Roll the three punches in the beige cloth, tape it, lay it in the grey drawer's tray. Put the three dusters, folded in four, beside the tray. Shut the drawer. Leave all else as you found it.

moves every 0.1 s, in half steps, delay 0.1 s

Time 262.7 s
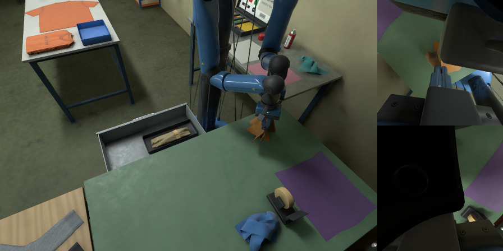C551 R590672389517598491589481458006e531644448 L601670412511597479410519540002e613645494

R495486520497520495500 L509486511498518493500
R495486520498518493500 L509486511497518495500
R494486519498518493490 L509484511496518494500
R493486521497518495500 L509486511496518494500
R495488521497518497500 L509488511497518495500
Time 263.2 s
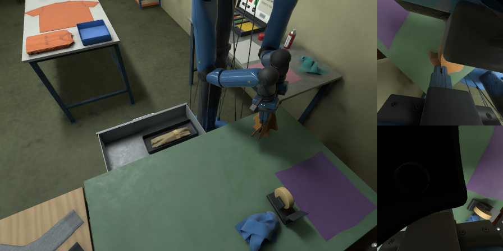C551 R589668394520597486578475443006e526645453 L604666415512596474420525554002e614645499

R495488521496520494500 L509490511497518495500
R495492521497520495500 L507494511497518495500
R494498523497518497500 L505496510497518497500
R494498523496518499500 L505496510497518497500
R494498523496520499500 L505498510497518497500
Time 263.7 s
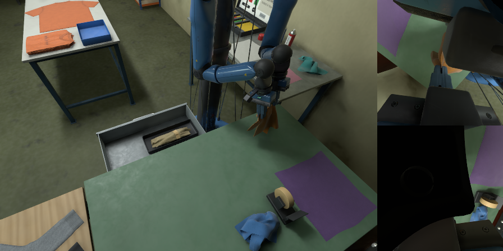C551 R587666400520596478566470431005e521646459 L606664418511595470431529566002e615646504

R494498525497520497500 L505498510494520498500
R496498524497520497500 L505498510494520498500
R494498523497520497500 L505498510497518497500
R494498523497518497500 L505498510497518497500
R494498523497518497500 L505496510497518497500
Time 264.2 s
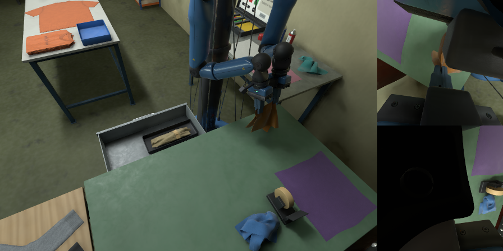C551 R586666407518594472551466421003e516646463 L607663420507593464445534576002e616646510

R494498523497518497500 L505498510497518497500
R495498520496516499500 L504498508496516499500
R497498514498512499500 L503498505498510499500
hold
R499500502 L500500500500502500500
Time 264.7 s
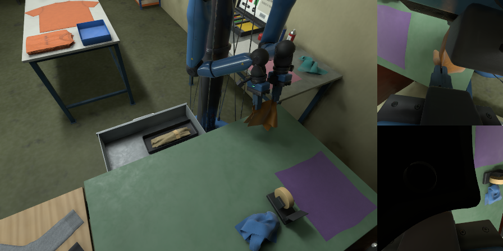C551 R585665412515593467539463416003e512646465 L608663423504592461456537582002e617645515

hold
hold
R500498500498500499500
hold
hold
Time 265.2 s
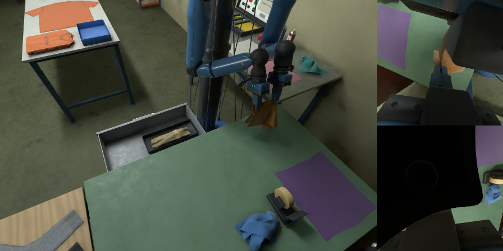C551 R585665412516593466539463416003e512646465 L608663422504592461456536582002e617645515

hold
hold
hold
R495498496501506498500 L496498492501506498500
R492498493503512499500 L493496483501512498500
R487496487503518499500 L489496471503518499500
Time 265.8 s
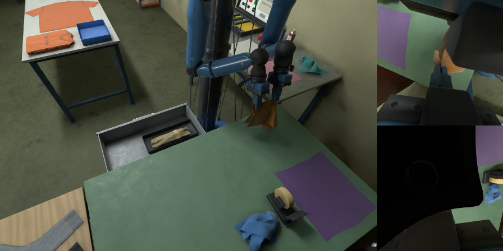C551 R584665411516593466538463415003e512646465 L608663422504592461458537583002e617645514

R485494482503524497500 L485496463503522499500
R484494480503524497500 L484494459503524499500
R483494482503524497500 L484494461504526499500
R483492482503526497500 L484494461504526499500
R482492483503526497500 L484494461502524501500
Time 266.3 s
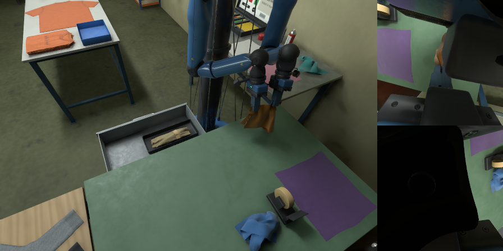C551 R580664407511593466519465408003e514646464 L604661412497593464477534591002e615646503

R482494483503524497500 L484494461503524499500
R485494482503524497500 L486494461503524499500
R485494482503524497500 L484492461503526499500
R483494482503524497500 L486492461503526499500
R482494483503524497500 L486494461504524499500
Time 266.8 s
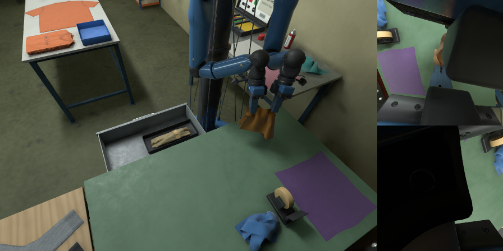C551 R576662402506594467495467406003e516646463 L600660401489594468499532595002e614644489

R482492483503526497500 L486494461504524499500
R485492482501526496500 L483494463503526499500
R483494482503524497500 L483494463503526499500
R482496485503524497500 L481494464502524501500
R479498487503524497500 L477496467503524499500
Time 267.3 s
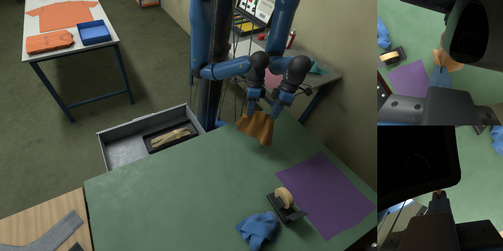C551 R571660397502595469472471408003e519646461 L595659391483595475523528593002e612640475

R471504492503522499500 L466502476503524499500
R465508499503522499500 L455508483503522499500
R463508502501522498500 L449510487501522498500
R463508502501522498500 L449510487501522498500
R462510500503522497500 L451510488503520499500
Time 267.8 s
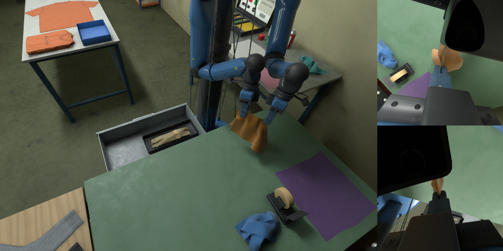C551 R563662396498596471453474416003e517646462 L585660384480596482543526587002e609636467

R462512500503522497500 L452510486503520497500
R464510500503522499500 L452510486503522497500
R463510502503520499500 L450510485503522499500
R463510502503520499500 L450508485501522498500
R463510502503522499500 L449508487501522498500
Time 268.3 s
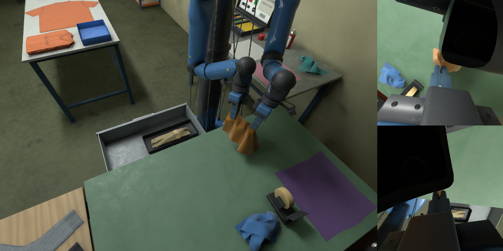C551 R553665396494597475436477427003e514646467 L572663380479597489560522577002e603632460

R463510502503522497500 L451510488503522499500
R464510500503522497500 L452510486503522499500
R462510500503522499500 L452510486503522499500
R464512500503522499500 L452510486503522499500
R464510500503522499500 L452510486503522499500
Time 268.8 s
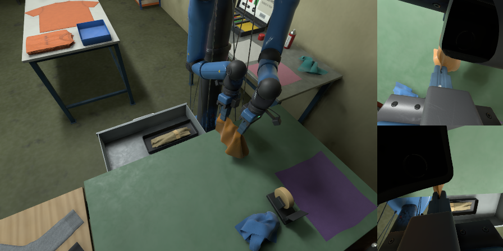C551 R543667396492597479422481441003e513645471 L558666377479598495575519563002e597626453

R463510502501520498500 L451508488501520498500
R463512511501516498500 L453510501501516498500
R463514521500512500500 L456514512500512500500
R464514526500510500500 L457514521500510500500
R463514530500508500500 L456514525500508500500
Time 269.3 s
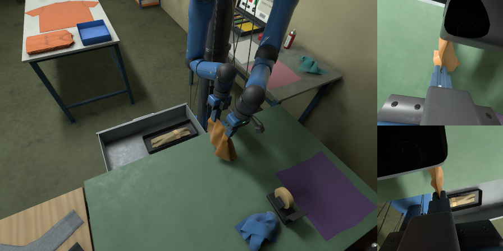C551 R533671398490598482413483454003e512644478 L545670376480598501585517549002e589619448

R463516530500508500500 L456516525500508500500
R465518528499508502500 L462516525499506502500
R483522524 L482520521499504504500
R506526521499502504500 L504528518499502504500
R524530517497502508500 L521532518498502506500
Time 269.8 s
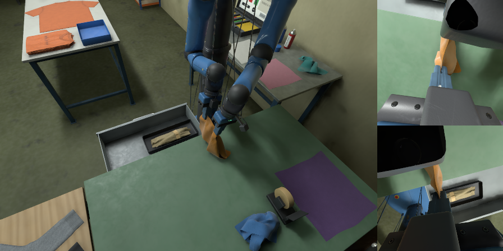C551 R524676406488598482410482460003e510641490 L535674382479598501588518544002e586620451

R533534515497502508500 L532532517495500509500
R535534516495502509500 L537532517494498511500
R535532516494502511500 L535532516494498511500
R535530516494502511500 L533532515494500511500
R535530516494502511500 L535532516496500513500
